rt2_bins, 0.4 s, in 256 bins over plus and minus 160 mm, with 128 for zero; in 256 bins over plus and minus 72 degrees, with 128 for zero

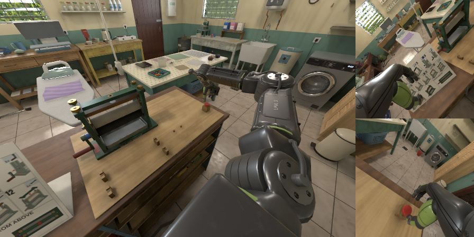R 435 -651 109, 0 0 -100, 0 -100 0, 48, tips 15 16 124, 24 78 125, 6 79 125, -10 40 66, -21 39 59. L 352 330 340, 0 0 -100, -97 26 0, 40, tips 14 -20 124, 24 -74 126, 7 -75 125, -10 -40 66, -22 -40 59. Base. Head -43 42. Camera 83 -58 526, 54 -50 -67, -68 -73 0

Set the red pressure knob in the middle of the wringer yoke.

0 129 130 128 128 128 128 128 128 128 128 128 128 128 128 128 128 128 128 128 128 128 128 128 128 128 128 128 128 149 128 128 128 128 128 128 128 128 128 128 128 128 128 128 128 128 128 128 128 128
